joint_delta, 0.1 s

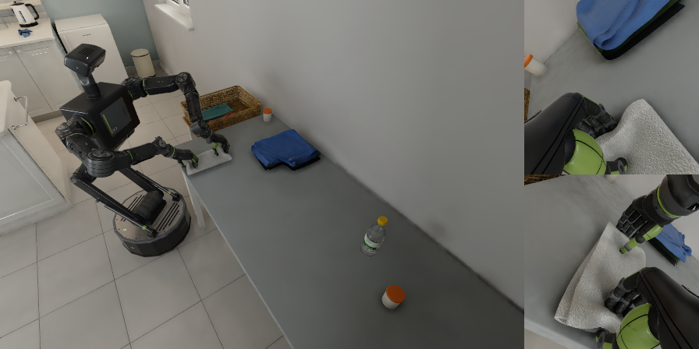R joints 94 30 -114 113 -136 41 -117, 451 0 819, 7 5 -100, 70 71 8, 29, tips 15 24 124, 21 68 125, 4 68 125, -13 68 122, -28 69 109. L joints 99 19 -120 82 68 -76 115, 581 146 819, -3 -3 -100, -72 -70 4, 31, tips 13 -21 124, 21 -67 125, 4 -67 126, -12 -67 121, -28 -68 109. Torso joints 344. Base. Camera 1158 -928 1811, -21 68 -70, 96 28 -2

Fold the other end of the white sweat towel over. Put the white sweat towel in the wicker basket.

R497489496486511498495493t500505500i500497500m500496501r500495500l500495500 L494496495503493500509492t502496501i500505500m500505500r500505500l500505500 B500500500
